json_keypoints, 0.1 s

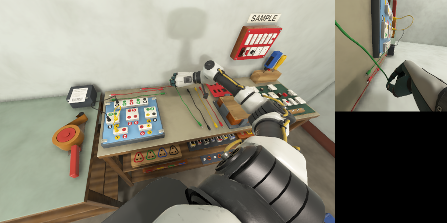R 547 -478 110, 84 -4 -54, 13 98 12, 0, tips 15 39 123, 16 56 125, 6 44 68, -10 41 60, -22 40 55. Base. Head -38 46. Camera 94 -56 578, 48 -42 -77, -61 -79 5
{"arm": {"points": [445.9, -473.2, 175.4, 545.4, -488.1, 109.1, 547.9, -468.4, 111.5], "thumb": [14.9, 38.7, 123.4], "index": [16.1, 56.0, 124.8], "middle": [6.4, 43.6, 68.3], "ring": [-9.8, 41.2, 60.4], "little": [-21.6, 40.0, 54.6]}, "base": [0.0, 0.0, 0.000], "head": [-0.662, 0.806]}

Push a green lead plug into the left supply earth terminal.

{"arm": {"points": [455.1, -424.6, 178.0, 558.2, -424.6, 115.9, 557.9, -404.7, 118.6], "thumb": [14.9, 41.7, 123.4], "index": [17.1, 53.0, 123.8], "middle": [6.4, 43.5, 67.3], "ring": [-9.8, 41.3, 60.5], "little": [-21.4, 40.0, 54.6]}, "base": [-0.1, -0.1, 0.000]}
